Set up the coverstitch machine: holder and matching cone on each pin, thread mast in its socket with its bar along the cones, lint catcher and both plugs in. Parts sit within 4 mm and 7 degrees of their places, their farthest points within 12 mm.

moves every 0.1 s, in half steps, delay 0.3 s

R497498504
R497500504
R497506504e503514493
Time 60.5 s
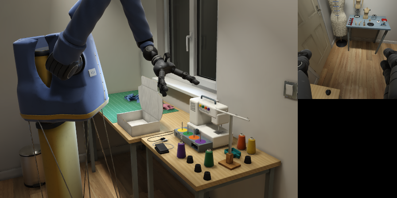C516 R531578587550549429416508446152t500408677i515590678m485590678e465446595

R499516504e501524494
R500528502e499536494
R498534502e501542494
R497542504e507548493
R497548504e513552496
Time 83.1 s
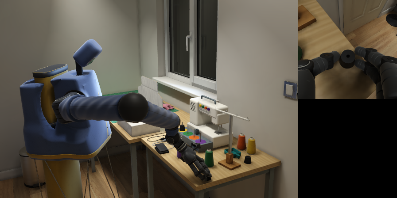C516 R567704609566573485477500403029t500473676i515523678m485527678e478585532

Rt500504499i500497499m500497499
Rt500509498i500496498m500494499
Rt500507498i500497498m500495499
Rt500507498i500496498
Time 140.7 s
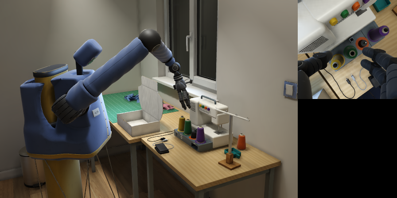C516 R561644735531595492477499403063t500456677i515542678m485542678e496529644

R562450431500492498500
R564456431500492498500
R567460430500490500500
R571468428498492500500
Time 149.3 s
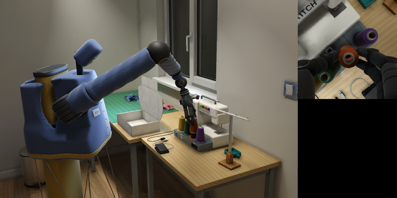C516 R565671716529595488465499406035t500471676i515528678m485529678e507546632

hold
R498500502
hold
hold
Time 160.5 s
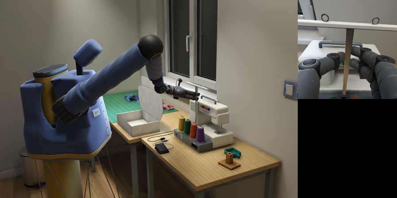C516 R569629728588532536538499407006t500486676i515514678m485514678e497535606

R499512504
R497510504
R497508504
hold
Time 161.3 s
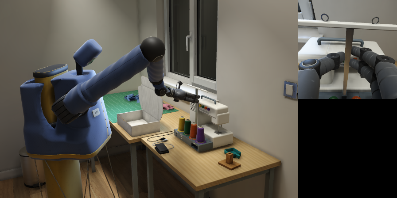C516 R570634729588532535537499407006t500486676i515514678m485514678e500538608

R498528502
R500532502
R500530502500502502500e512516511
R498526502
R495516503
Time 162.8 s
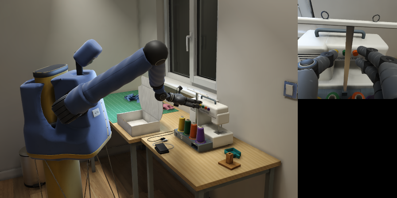C516 R570642728588533534536500407095t500439684i515557685m485557685e503542610

Ri500511497
Rt500495498m500507498
R492496500t500507499i500492499m500492499
R476490495t500511499i500489499m500489499
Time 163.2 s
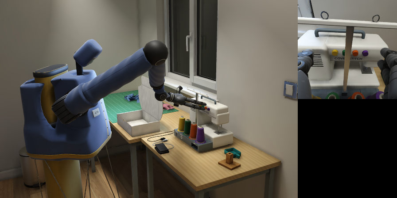C516 R570642728588533534536500407152t500410678i515588679m485588679e503542610

R458484486501504506500t500511499i500490499m500489499
R438478472505512515500t500510499i500490499m500490499e474456509
R448486455508518524500t500508500i500488500m500488500
R477508440506522530500t500507500i500488500m500488500
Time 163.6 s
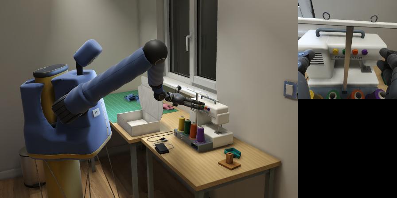C516 R565641726588534534536501407137t500419677i515579678m485578678e501540610

R513530431506524532500t500506500i500488500m500487500
R536542432508524532500t500507500i500488500m500488500
R545546437508524532500t500507500i500488500m500488500
R548544440508522530500t500508500i500488500m500488500
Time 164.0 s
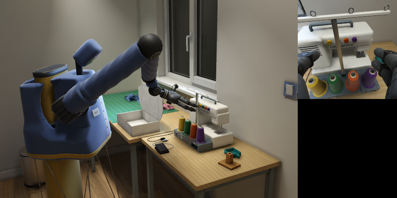C516 R560642714584549524521512403114t500428677i515565678m485564678e497535604

R550544444508522530500t500509500i500488498m500488497e510540449
R552544443508522530500t500509500i500488493m500488492e509540455
R554546443508522532500t500510500i500488488m500487487
R556548444508522532500t500510500i500487484m500487485
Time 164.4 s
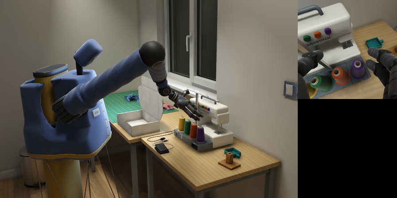C516 R571653700574566514500521402090t500438677i515551678m485550677e499543593

R557548448508522530500t500510499i500488489m500489490
R559548450508522530500t500512491i500489494m500490495
R560548453508522530500t500512486i500490498m500491498
R561550457508522530500t500512484i500494499m500494499
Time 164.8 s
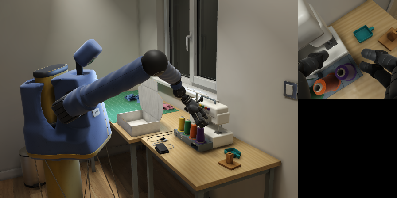C516 R583664688558581508479524405061t500449676i515533662m485533662e502553585

R565552462508522530500t500511490i500495500m500495500e529552516
R568552466509522528500t500508495
R569554469507524528500t500507499
R568556466506524530500t500505500
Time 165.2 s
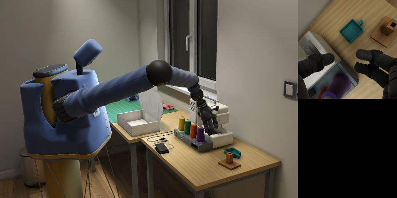C516 R596676678539592506458523412037t500465660i515525660m485525660e507564585

R568556466508522530500t500505500
R566554464509522528500i500499499m500499499
R561556461507522526500t500504499i500497499m500497499
R556556462507520526500t500502500i500500499m500501500e536566597
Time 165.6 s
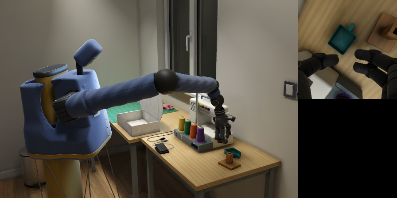C516 R610688671517598507440516422027t500473659i515523660m485523660e515577595

R547546466506518524500t500501500i500501500m500501500e530554608
R535528476503514515500
R519516485500508508500
hold
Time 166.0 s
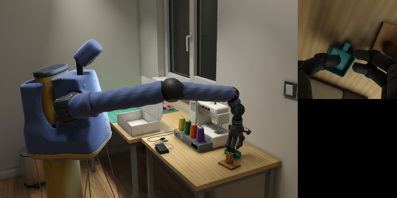C516 R622700663498599512426507433024t500476659i515522659m485522660e522589613

R500498500
hold
hold
R498506502500498498500
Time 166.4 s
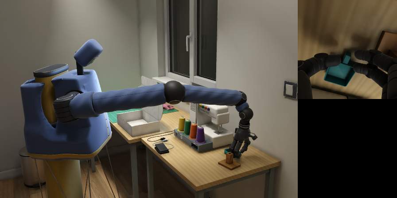C516 R625702661495599513424504436024t500476659i515523660m485523660e523593620

R498514502500496498500
R498522502500494498500
R497524504
R498520502500498500500
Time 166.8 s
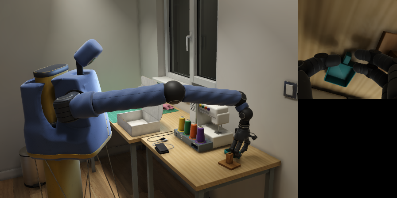C516 R625704661495599513425505434024t500476659i515523660m485523660e523594619

R498514502
R497508504
hold
hold
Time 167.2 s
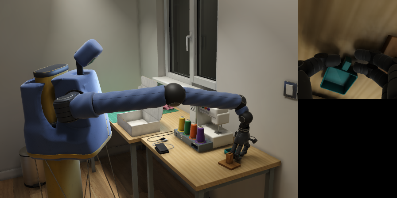C516 R625709661495599513426505433024t500476659i515523660m485523660e524597619

hold
hold
hold
R496496499
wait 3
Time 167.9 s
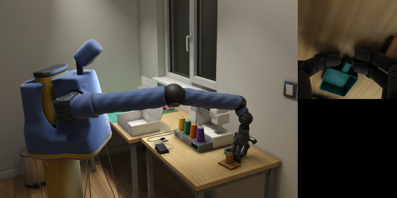C516 R625709661495599513426505433024t500476659i515523660m485523660e524597619

Rt500505500i500496500m500495500
hold
R498498502i500496500
Rt500503500i500496500m500495500
Rt500503500i500496500m500495500
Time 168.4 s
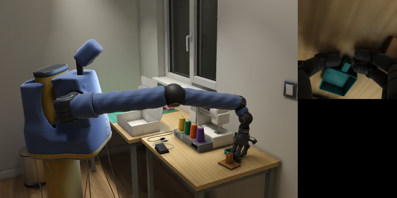C516 R625709661495599513426505433023t500477659i515522660m485522660e524597619

Rt500503500i500496500m500495500
Rt500503500i500496500m500495500
Rt500504500i500496500m500499500
Rt500499500i500496501m500501500
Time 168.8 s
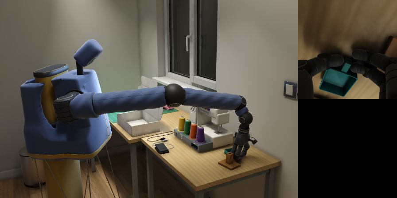C516 R625709661495599513426505433011t500482659i515517660m485515660e524597619

Ri500496501
Ri500495500
Rt500501500i500498500m500499500
Rt500509495i500494496m500493496
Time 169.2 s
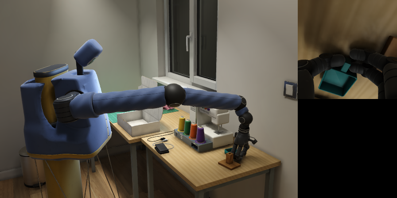C516 R625709661495599513426505433007t500483659i515512660m485515660e524597619

Rt500518490i500489493m500486493
Rt500522485i500484489m500481489
Rt500520486i500488493
Rt500521486i500492496m500477488
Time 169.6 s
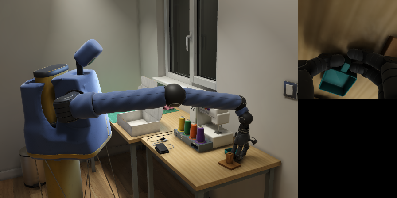C516 R625709661495599513426505433003t500485658i515507659m485514660e524597619

Rt500521485m500476487
Ri500492496
Rt500522485m500475486
hold
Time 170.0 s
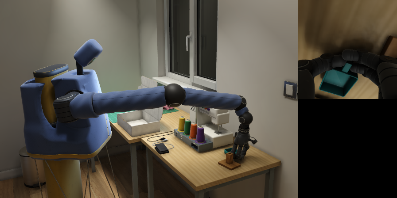C516 R625709661495599513426505433000t500487659i515499655m485516661e524597619

R498490502i500492494
R498476502500502500500t500522484i500491494m500473485
R489454502500512500500
R475432501498524502500
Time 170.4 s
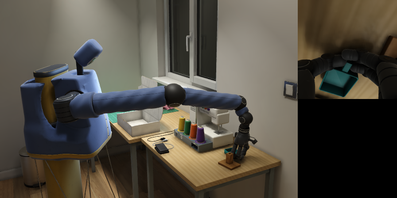C516 R625709661495599513426505433000t500488659i515499656m485516661e524597620

R455426499497534504500
R435436501497538504500
R422450501497538504500
R414462502497536506500e472462425
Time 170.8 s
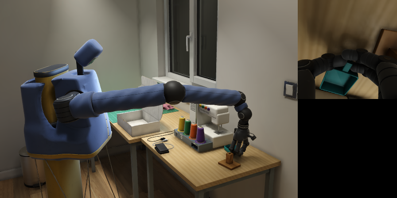C516 R622699661496599513418504442000t500488660i515498656m485516662e521589611

R410472503499538506500e469460429
R404480504499538506500e471480427
R404486504499538506500e472482435
R403492506499538506500e473478448
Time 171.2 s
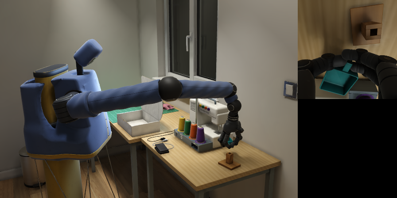C516 R606689660498599511406502467000t500488660i515498656m485516662e514579591

R403496506497538506500e475488450
R403498506497538506500e479508449
R403500506499538506500e479514449
R403502506499538506500i500490493m500472483e480506457
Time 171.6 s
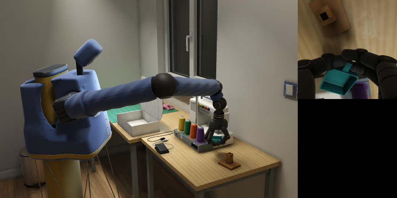C516 R586686661499599510400499495000t500488660i515498656m485516662e508574577

R404504510497538506500e481484474
R405508516497538506500e485484483
R408514525499538506500e492502486
R414520534499538506500
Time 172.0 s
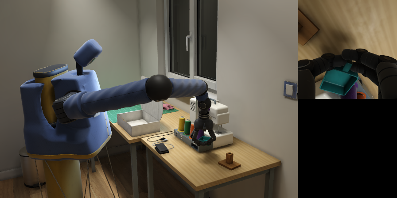C516 R565687661500600509403497523000t500488660i515498656m485516662e503573568

R424528544497538506500
R434534556497538506500
R449540565497536506500
R464542570497536506500e537538550
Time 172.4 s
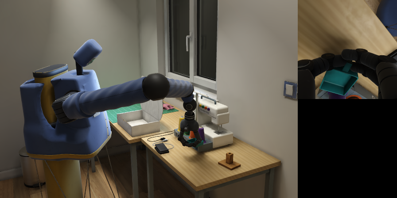C516 R547690667499600507413496550000t500488660i515498656m485516662e503575567

R478538563499530504500e533534551
R489526547500522502500
R495514526500512500500
R496506511
